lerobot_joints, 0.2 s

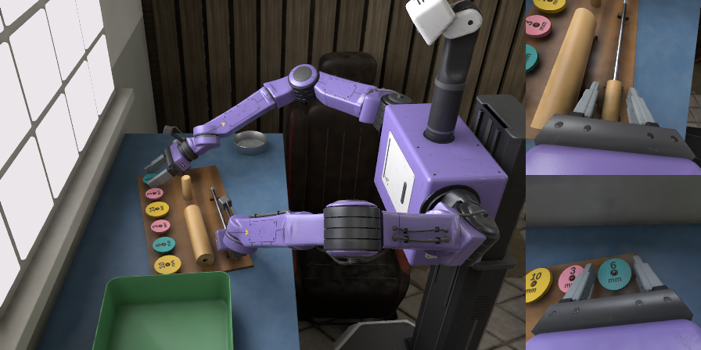R joints 98 46 56 70 65 11 38, 762 -327 829, 83 18 -53, 21 -98 0, 68. L joints 117 22 42 98 -3 -21 115, 530 -23 829, 14 -69 -71, -98 -20 0, 50. Torso joints 644. Base. Camera 525 987 1734, -6 -82 -57, -100 7 0
{"right_j1.pos": 97.7, "right_j2.pos": 46.0, "right_j3.pos": 55.9, "right_j4.pos": 70.2, "right_j5.pos": 65.4, "right_j6.pos": 11.1, "right_j7.pos": 38.3, "right_grip.pos": 72, "left_j1.pos": 117.1, "left_j2.pos": 22.2, "left_j3.pos": 42.3, "left_j4.pos": 98.1, "left_j5.pos": -3.1, "left_j6.pos": -21.3, "left_j7.pos": 114.6, "left_grip.pos": 54, "t1.pos": 643.7, "forward.pos": 0.0, "left.pos": 0.0, "turn_left.pos": 0.0}

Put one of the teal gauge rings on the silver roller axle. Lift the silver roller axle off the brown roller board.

{"right_j1.pos": 97.7, "right_j2.pos": 45.9, "right_j3.pos": 55.9, "right_j4.pos": 70.1, "right_j5.pos": 65.4, "right_j6.pos": 11.1, "right_j7.pos": 38.3, "right_grip.pos": 72, "left_j1.pos": 117.1, "left_j2.pos": 22.2, "left_j3.pos": 42.3, "left_j4.pos": 98.1, "left_j5.pos": -3.1, "left_j6.pos": -21.3, "left_j7.pos": 114.6, "left_grip.pos": 54, "t1.pos": 643.7, "forward.pos": 0.0, "left.pos": 0.0, "turn_left.pos": 0.0}
